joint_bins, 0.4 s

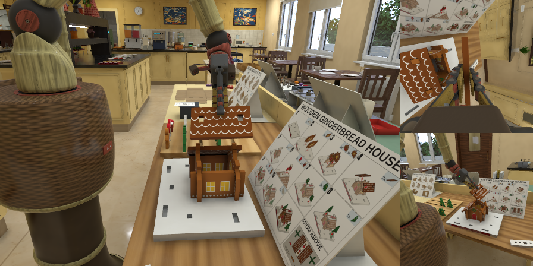R joints -19 33 16 105 -61 61 66, 565 -38 253, 9 -78 -62, -1 -63 78, 11. Torso joints 348. Base. Camera 594 -718 445, -12 93 -35, 99 13 1

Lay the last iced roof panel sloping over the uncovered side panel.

140 144 145 126 83 118 148 1 128 128 128 128
